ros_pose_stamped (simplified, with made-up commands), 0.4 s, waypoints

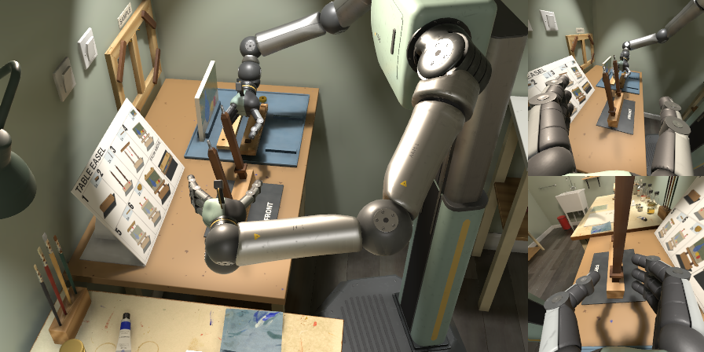R 468 -244 175, 22 91 -35, 96 -26 -6, 46, tips 0 -33 145, 23 31 146, 0 31 146, -23 31 147. L 534 188 357, -7 -99 -15, -100 7 -1, 126, tips 0 76 145, 23 -74 147, 0 -74 147, -23 -74 147. Base. Camera 540 1180 1249, -7 -75 -66, -99 12 -3
right_pose: {position: {x: 0.4677, y: -0.2441, z: 0.1751}, orientation: {x: -0.662, y: -0.487, z: -0.436, w: 0.368}}
right_gripper: {position: 0.0462}
right_thumb: {thumb_x: 0.0000, thumb_y: -0.0330, thumb_z: 0.1446}
right_index: {index_x: 0.0230, index_y: 0.0309, index_z: 0.1462}
right_middle: {middle_x: 0.0000, middle_y: 0.0309, middle_z: 0.1463}
right_ring: {ring_x: -0.0230, ring_y: 0.0311, ring_z: 0.1465}
left_pose: {position: {x: 0.5338, y: 0.1876, z: 0.3568}, orientation: {x: 0.516, y: -0.555, z: 0.447, w: 0.475}}
left_gripper: {position: 0.1261}
left_thumb: {thumb_x: 0.0000, thumb_y: 0.0757, thumb_z: 0.1449}
left_index: {index_x: 0.0230, index_y: -0.0741, index_z: 0.1465}
left_middle: {middle_x: 0.0000, middle_y: -0.0741, middle_z: 0.1465}
left_ring: {ring_x: -0.0230, ring_y: -0.0741, ring_z: 0.1465}
base: {forward: 0.0000, left: 0.0000, turn_left: 0.000}

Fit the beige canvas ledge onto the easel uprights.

right_pose: {position: {x: 0.4569, y: -0.2869, z: 0.1712}, orientation: {x: -0.536, y: -0.694, z: -0.410, w: 0.251}}
right_gripper: {position: 0.0824}
right_thumb: {thumb_x: 0.0000, thumb_y: -0.0525, thumb_z: 0.1447}
right_index: {index_x: 0.0230, index_y: 0.0500, index_z: 0.1463}
right_middle: {middle_x: 0.0000, middle_y: 0.0500, middle_z: 0.1463}
right_ring: {ring_x: -0.0230, ring_y: 0.0503, ring_z: 0.1466}
left_pose: {position: {x: 0.5346, y: 0.1875, z: 0.3565}, orientation: {x: 0.516, y: -0.555, z: 0.447, w: 0.475}}
base: {forward: 0.0000, left: -0.0001, turn_left: 0.000}
